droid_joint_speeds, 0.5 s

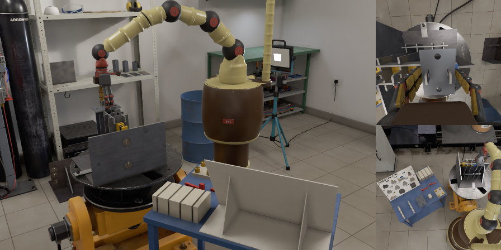R joints 53 43 21 57 0 58 -10, 479 -604 917, 0 0 -100, -69 -72 0, 91. Torso joints 225. Base. Camera 2057 209 1439, -91 -22 -34, -23 97 -1

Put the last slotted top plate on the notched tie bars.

[0.00, 0.00, 0.00, -0.01, 0.00, 0.00, 0.00, 0.21, 0.000, 0.000, 0.000, 0.000]
